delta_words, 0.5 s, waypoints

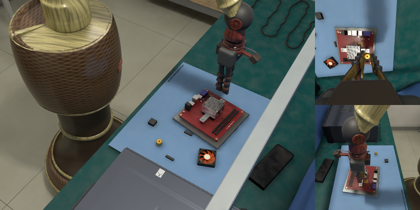R 228 862 832, 0 100 0, 61 0 80, 18. Camera 997, 0 76 65, 100 0 0

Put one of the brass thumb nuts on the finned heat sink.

R down 23 tipaway 0 close 18
